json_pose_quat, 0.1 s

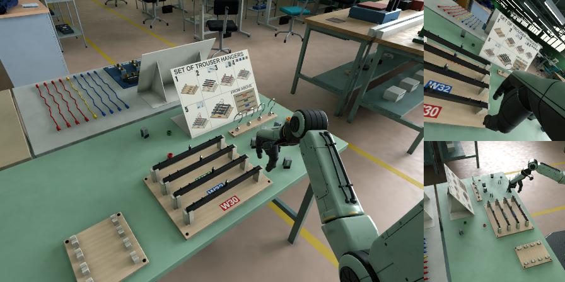R 554 95 116, -1 0 -100, 96 27 -1, 26, tips 20 26 149, 20 90 150, 8 53 90, -14 49 79. Base. Camera -66 297 709, 77 -3 -63, -2 -100 2
{"arm": {"position": [0.554, 0.095, 0.116], "rotation": [0.004, -0.605, -0.797, 0.001], "gripper": 0.026, "thumb": [0.020, 0.026, 0.149], "index": [0.020, 0.090, 0.150], "middle": [0.008, 0.053, 0.090], "ring": [-0.014, 0.049, 0.079]}, "base": [0.000, 0.000, 0.000]}

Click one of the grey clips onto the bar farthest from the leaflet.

{"arm": {"position": [0.570, 0.067, 0.112], "rotation": [-0.002, -0.649, -0.761, 0.002], "gripper": 0.022, "thumb": [0.021, 0.032, 0.148], "index": [0.021, 0.081, 0.149], "middle": [0.008, 0.053, 0.088], "ring": [-0.014, 0.049, 0.078]}}
